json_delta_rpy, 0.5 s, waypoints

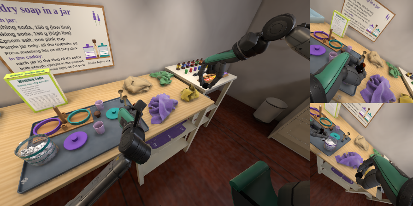R 403 -386 300, 0 0 -100, 97 26 0, 15, tips 15 29 124, 23 58 126, 6 59 125, -10 43 56, -22 42 51. L 478 -123 184, 62 -68 -39, -73 -68 1, 0, tips 19 -38 121, 19 -52 123, 6 -47 61, -10 -43 55, -22 -42 51. Base. Head -24 33. Camera 140 -35 505, 69 -34 -64, -40 -91 5

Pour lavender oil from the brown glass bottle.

{"right": {"position": {"x": -2.8, "y": -1.7, "z": 0.5}, "rotation": {"roll": 0.1, "pitch": -0.2, "yaw": 0.0}, "grip": 0.01, "thumb": {"thumb_x": 1.3, "thumb_y": 9.4, "thumb_z": -2.1}, "index": {"index_x": -1.2, "index_y": -6.2, "index_z": -2.1}, "middle": {"middle_x": -0.1, "middle_y": -2.9, "middle_z": -1.0}, "ring": {"ring_x": 0.1, "ring_y": -0.4, "ring_z": 0.2}, "little": {"little_x": 0.8, "little_y": -0.8, "little_z": 0.5}}, "left": {"position": {"x": -2.7, "y": -1.5, "z": 1.2}, "rotation": {"roll": 0.1, "pitch": -0.2, "yaw": 0.1}, "thumb": {"thumb_x": 0.7, "thumb_y": -27.4, "thumb_z": -14.1}, "index": {"index_x": 1.2, "index_y": 17.2, "index_z": -8.5}, "middle": {"middle_x": 0.1, "middle_y": 1.2, "middle_z": 1.6}, "ring": {"ring_x": -0.3, "ring_y": 0.5, "ring_z": 0.3}, "little": {"little_x": 0.4, "little_y": -0.1, "little_z": 0.1}}, "base": {"forward": -69.1, "left": -45.6, "turn_left": -3.0}, "head": {"pan": 0.2, "tilt": 0.0}}
